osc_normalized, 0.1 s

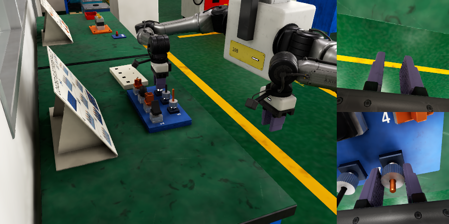R 410 -157 73, 0 0 -100, -21 -98 0, 33. L 322 390 150, 0 0 -100, -14 -99 0, 27. Base. Camera 951 906 630, -42 -76 -51, -88 48 0

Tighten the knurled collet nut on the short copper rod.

[0.000, 0.000, 0.000, 0.000, 0.000, -0.352, 1.00, 0.000, 0.000, 0.000, 0.000, 0.000, 0.000, 0.44, 0.000, 0.000, 0.000]
